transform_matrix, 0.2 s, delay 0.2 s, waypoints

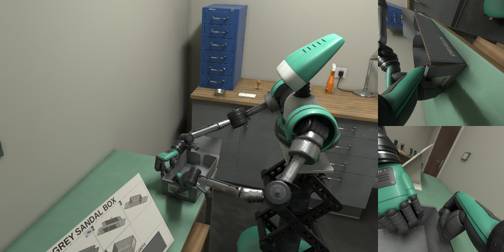R 646 151 79, 17 45 -88, 68 60 43, 0, tips 21 45 80, 17 49 125, 6 43 74, -10 40 66, -23 38 60. L 582 212 28, 60 -4 -80, 18 98 9, 4, tips 14 -50 124, 20 -68 124, 4 -69 124, -13 -70 121, -27 -69 109. Base. Camera 438 1374 926, 7 -90 -43, -100 -8 2
right matrix: -0.718 0.675 0.171 0.646 0.667 0.597 0.445 0.151 0.199 0.433 -0.879 0.079; gripper: 0.000; thumb: 0.021 0.045 0.080; index: 0.017 0.049 0.125; middle: 0.006 0.043 0.074; ring: -0.010 0.040 0.066; little: -0.023 0.038 0.060
left matrix: -0.777 0.183 0.602 0.582 0.200 0.979 -0.039 0.212 -0.596 0.090 -0.798 0.028; gripper: 0.004; thumb: 0.014 -0.050 0.124; index: 0.020 -0.068 0.124; middle: 0.004 -0.069 0.124; ring: -0.013 -0.070 0.121; little: -0.027 -0.069 0.109
base: 0.000 0.000 0.000

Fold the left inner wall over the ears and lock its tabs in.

right matrix: -0.726 0.669 0.161 0.640 0.658 0.606 0.446 0.142 0.201 0.430 -0.880 0.099; thumb: 0.021 0.043 0.081; index: 0.017 0.047 0.125; ring: -0.010 0.040 0.067; little: -0.023 0.039 0.061
left matrix: -0.781 0.182 0.597 0.583 0.197 0.980 -0.040 0.212 -0.592 0.086 -0.801 0.018; gripper: 0.000; thumb: 0.020 -0.083 0.104; index: 0.020 -0.053 0.120; middle: 0.005 -0.063 0.122; ring: -0.012 -0.065 0.120; little: -0.027 -0.068 0.109
base: 0.000 -0.001 0.000
